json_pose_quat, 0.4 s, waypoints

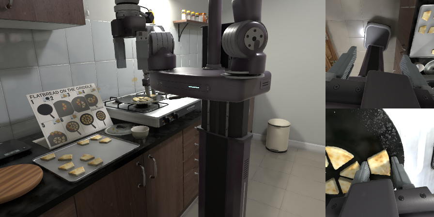R -250 -651 158, -13 -2 -99, -98 -17 14, 49. L 349 6 425, 0 0 -100, 0 -100 0, 94. Base. Camera 709 532 464, -64 -72 -26, -74 67 -4
{"right": {"position": [-0.250, -0.651, 0.158], "rotation": [0.050, 0.764, -0.641, -0.046], "gripper": 0.049}, "left": {"position": [0.349, 0.006, 0.425], "rotation": [0.001, -1.000, 0.000, 0.000], "gripper": 0.094}, "base": [0.000, 0.000, 0.000]}

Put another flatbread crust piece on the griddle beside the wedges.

{"right": {"position": [-0.229, -0.644, 0.190], "rotation": [0.037, 0.774, -0.631, -0.037]}, "left": {"position": [0.349, 0.005, 0.425], "rotation": [0.000, -1.000, 0.000, 0.000]}}
